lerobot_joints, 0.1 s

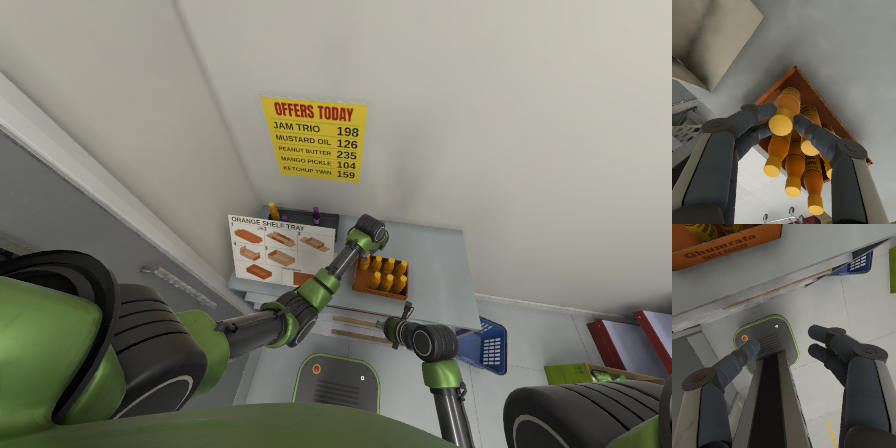R joints -12 -40 137 27 -75 110, 264 -159 161, 15 -15 -98, -25 -96 11, 53, tips 0 -36 145, 12 34 147, -12 34 147. L joints -30 19 79 8 -68 158, 546 -48 129, -6 16 -98, 64 -75 -17, 16, tips 0 17 145, 12 -16 146, -12 -16 146. Torso joints 812. Base. Camera 104 11 948, 57 9 -82, 16 -99 0
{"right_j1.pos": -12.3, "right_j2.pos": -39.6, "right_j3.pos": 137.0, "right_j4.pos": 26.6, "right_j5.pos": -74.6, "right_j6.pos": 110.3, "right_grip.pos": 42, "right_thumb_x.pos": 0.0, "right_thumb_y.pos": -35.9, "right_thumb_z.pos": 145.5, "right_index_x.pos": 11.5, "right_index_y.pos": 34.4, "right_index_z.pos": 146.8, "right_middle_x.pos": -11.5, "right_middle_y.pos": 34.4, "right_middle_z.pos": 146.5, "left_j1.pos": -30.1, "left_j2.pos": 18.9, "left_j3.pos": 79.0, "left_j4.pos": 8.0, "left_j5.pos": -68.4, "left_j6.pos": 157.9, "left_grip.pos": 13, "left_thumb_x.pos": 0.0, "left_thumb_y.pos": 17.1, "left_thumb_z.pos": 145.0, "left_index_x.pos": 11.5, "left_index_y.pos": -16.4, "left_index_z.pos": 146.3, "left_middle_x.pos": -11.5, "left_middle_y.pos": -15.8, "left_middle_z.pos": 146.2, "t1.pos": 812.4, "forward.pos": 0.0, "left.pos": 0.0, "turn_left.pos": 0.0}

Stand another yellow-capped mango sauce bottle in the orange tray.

{"right_j1.pos": -12.3, "right_j2.pos": -39.6, "right_j3.pos": 137.0, "right_j4.pos": 26.6, "right_j5.pos": -74.5, "right_j6.pos": 110.3, "right_grip.pos": 43, "right_thumb_x.pos": 0.0, "right_thumb_y.pos": -36.0, "right_thumb_z.pos": 145.4, "right_index_x.pos": 11.5, "right_index_y.pos": 34.2, "right_index_z.pos": 146.9, "right_middle_x.pos": -11.5, "right_middle_y.pos": 34.4, "right_middle_z.pos": 146.6, "left_j1.pos": -30.1, "left_j2.pos": 18.8, "left_j3.pos": 76.7, "left_j4.pos": 8.2, "left_j5.pos": -65.7, "left_j6.pos": 157.5, "left_grip.pos": 1, "left_thumb_x.pos": 0.0, "left_thumb_y.pos": 7.7, "left_thumb_z.pos": 141.7, "left_index_x.pos": 11.5, "left_index_y.pos": -8.3, "left_index_z.pos": 143.6, "left_middle_x.pos": -11.5, "left_middle_y.pos": -7.9, "left_middle_z.pos": 143.4, "t1.pos": 812.4, "forward.pos": 0.0, "left.pos": 0.1, "turn_left.pos": 0.0}
